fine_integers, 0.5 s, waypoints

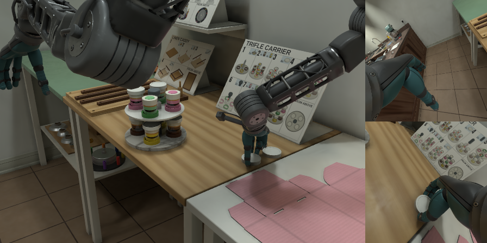R 200 -248 16, 0 0 -100, 9 -100 0, 53, tips 15 11 124, 24 79 125, 6 79 125, -10 40 66. L 632 148 282, 0 0 -100, -100 0 0, 96, tips 15 12 123, 21 -106 124, 4 -106 125, -13 -107 122. Base. Camera -106 683 551, 46 -79 -40, -87 -50 -1
20014,-24825,1607,31377,1380,-27,5347,1506,1061,12446,2383,7884,12541,612,7930,12519,-975,4001,6592,63230,14814,28214,22216,-22207,-7,9600,1504,1198,12309,2112,-10565,12424,397,-10618,12530,-1256,-10691,12154,0,0,0

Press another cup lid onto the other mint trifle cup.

20627,-24698,3454,31324,2230,-38,3486,1678,3954,11930,2299,6403,12320,608,6557,12216,-974,4007,6070,63230,14814,28217,22216,-22207,-7,9600,1502,1194,12310,2112,-10562,12425,397,-10616,12531,-1258,-10692,12153,0,-2,0
